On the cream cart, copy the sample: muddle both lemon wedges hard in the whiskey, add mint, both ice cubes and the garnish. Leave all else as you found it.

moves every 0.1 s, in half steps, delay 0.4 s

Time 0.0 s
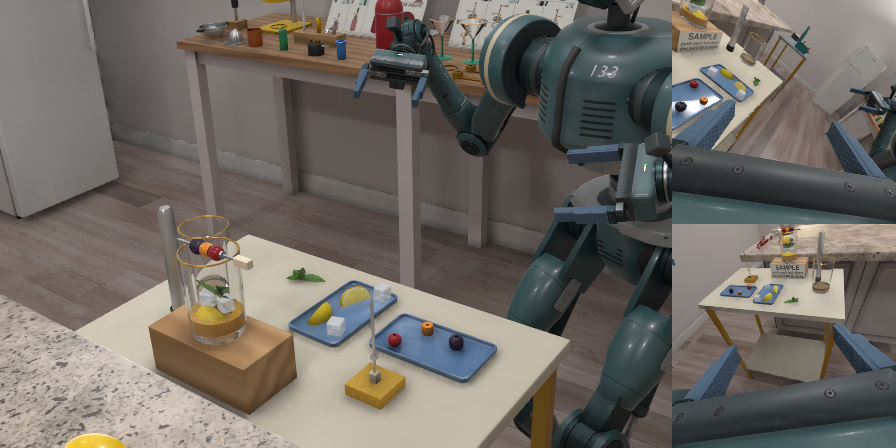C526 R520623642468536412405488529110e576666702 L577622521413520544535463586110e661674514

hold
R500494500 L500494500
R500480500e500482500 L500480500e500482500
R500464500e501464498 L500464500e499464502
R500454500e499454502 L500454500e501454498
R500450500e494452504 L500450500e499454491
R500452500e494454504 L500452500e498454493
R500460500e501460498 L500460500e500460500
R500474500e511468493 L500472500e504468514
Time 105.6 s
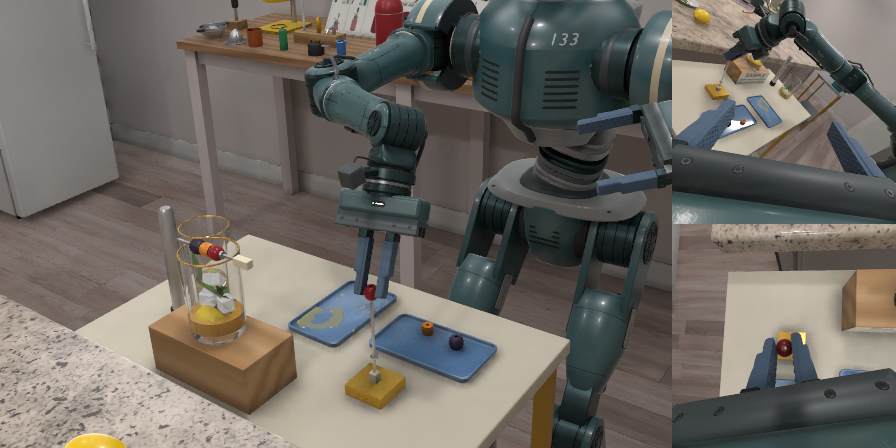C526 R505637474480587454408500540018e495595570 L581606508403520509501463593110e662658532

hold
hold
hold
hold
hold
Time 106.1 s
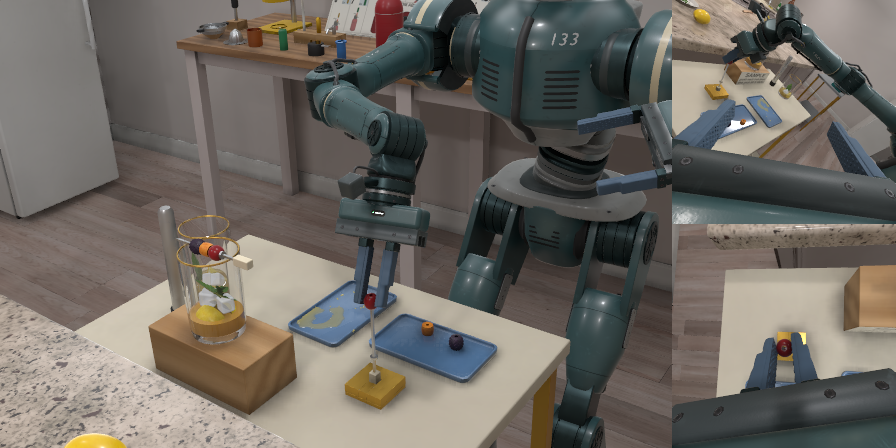C526 R505640474480587454408500540018e495597571 L581606508403520509501463593110e662658532

R501498498
hold
hold
hold
R500518500
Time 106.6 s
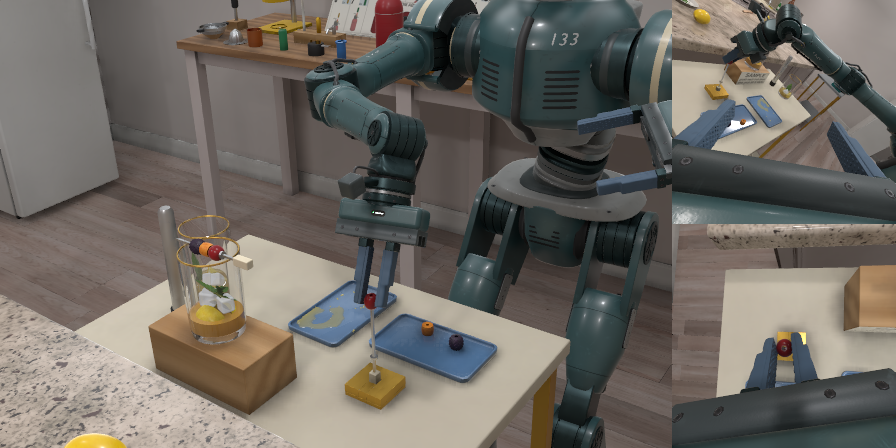C526 R505640474480587454408500540018e495597571 L581606508403520509501463593110e662658532

R500538500
R499554502
R499558502
R500556500
R501550498
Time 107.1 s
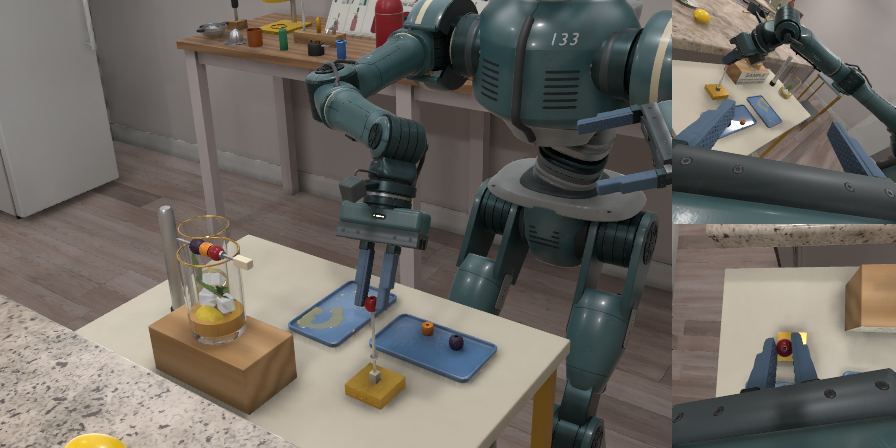C526 R505642473480587454408500540018e495597570 L581606508403520509501463593110e662658532

R500540500
R499528502500500500510
R498514499
hold
hold
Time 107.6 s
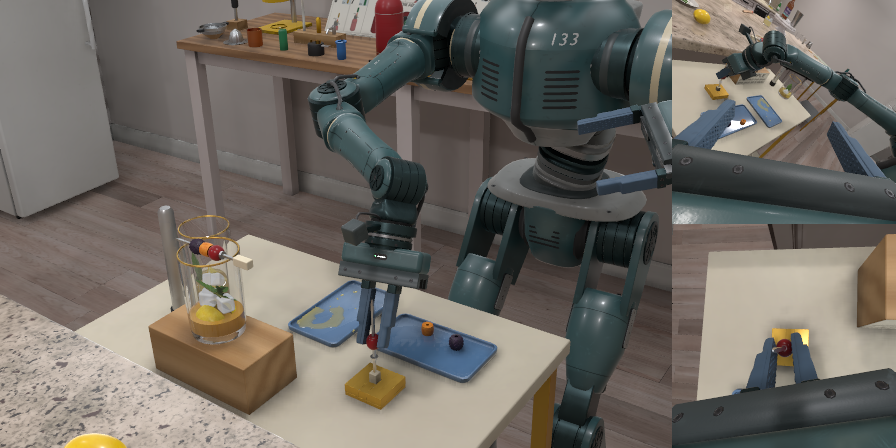C526 R505656473480587454408500540018e496604571 L581606508403520509501463593110e662658532

R502498501
R500490500
R498482499
R500478500
R500480500
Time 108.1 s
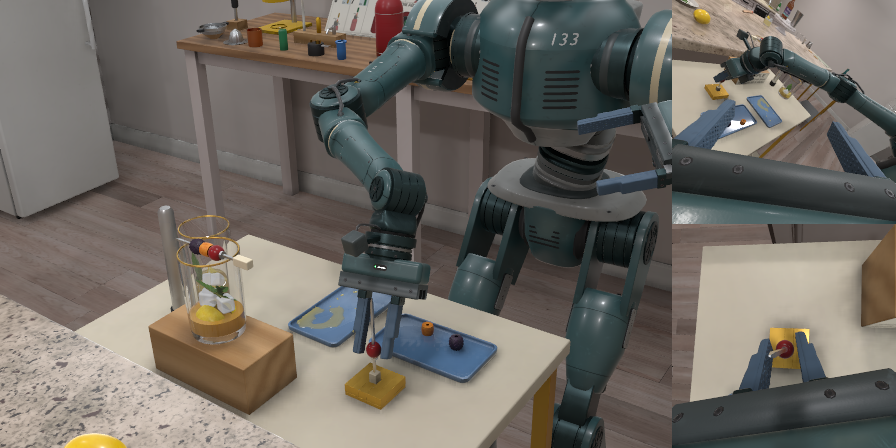C526 R505659473480587454408500540028e496606571 L581606508403520509501463593110e662658532

R498488499
hold
R500500500
R502500501500500500481
hold
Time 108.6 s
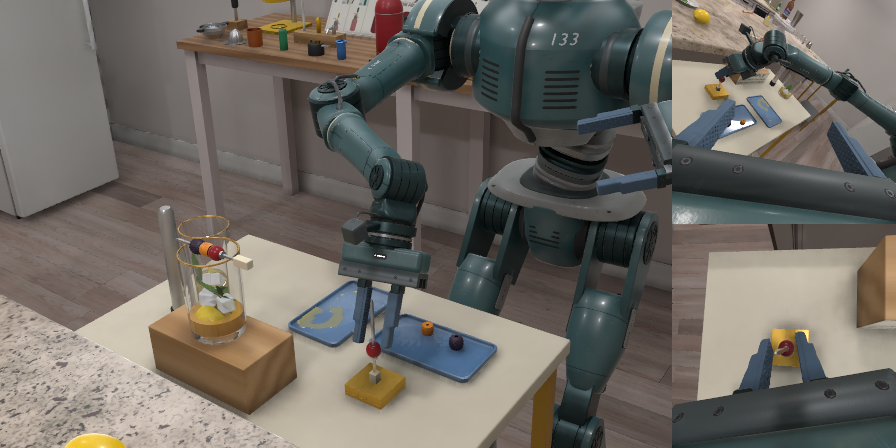C526 R505655473480587454408500540028e496604571 L581606508403520509501463593110e662658532

hold
hold
hold
R498508499
R498514499
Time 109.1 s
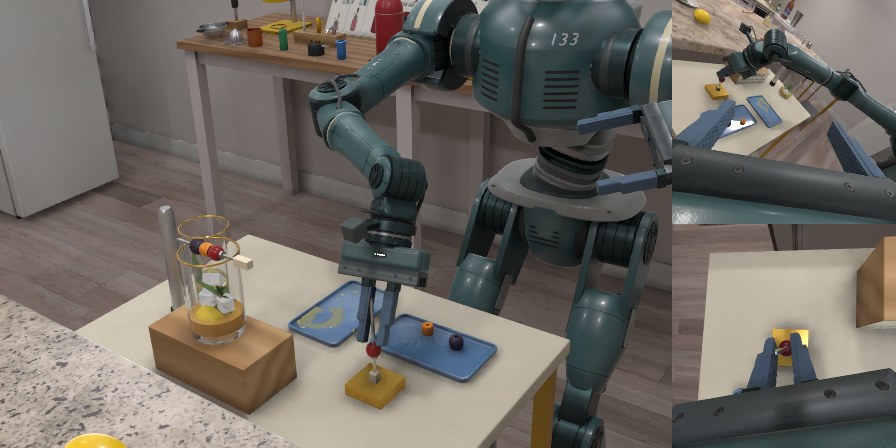C526 R505655473480587454408500540013e496604571 L581606508403520509501463593110e662658532

R500520500
R500524500
hold
R499524502
hold
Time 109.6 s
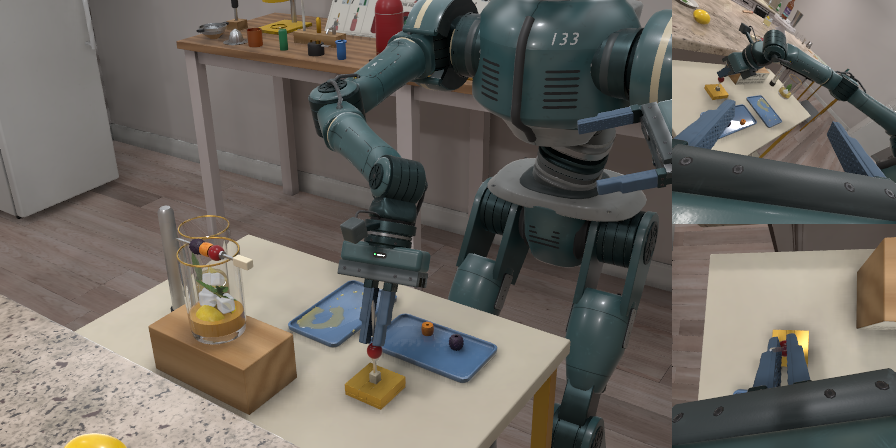C526 R505655473480586454408500540009e496604571 L581606508403520509501463593110e662658532

hold
R504510508
R508498519504500498523
R521494541
R539494563
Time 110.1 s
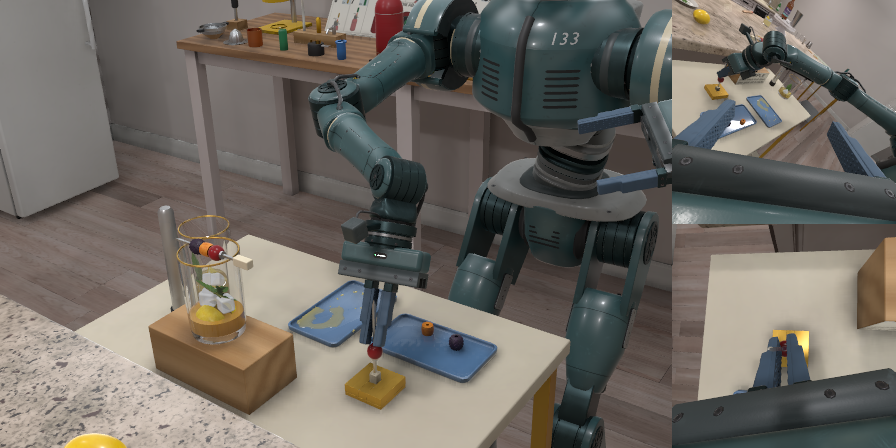C526 R505655473480586453408500540009e496605571 L581606508403520509501463593110e662658532

R552504579e461500538
R561516583e469502532
R565518584e476506527
R562514582e484510520
R551512565e491512514
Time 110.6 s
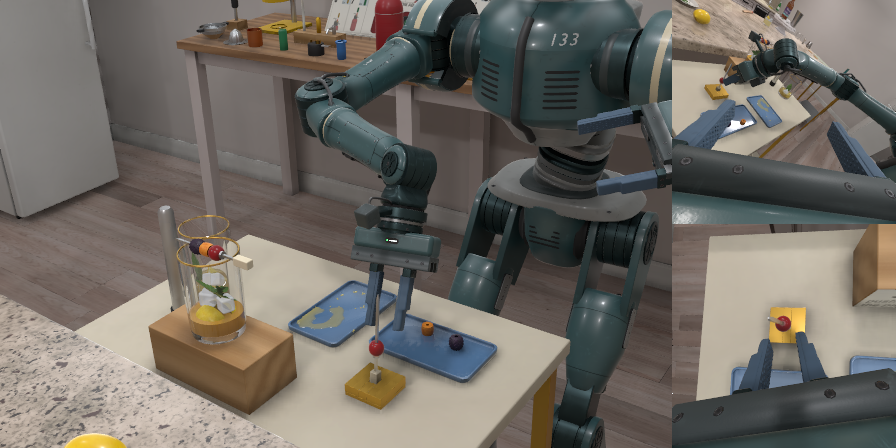C526 R511654484480587454408500540032e490604575 L581606508403520509501463593110e662658531

R536514545500500500500
R518510522
hold
hold
hold
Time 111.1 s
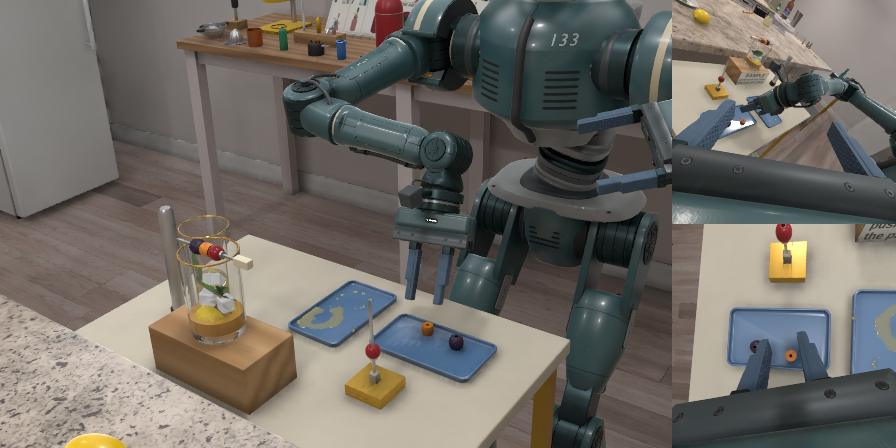C526 R526658504480587454408500540032e484606582 L581606508403520509501463593110e662658531

hold
hold
hold
hold
hold
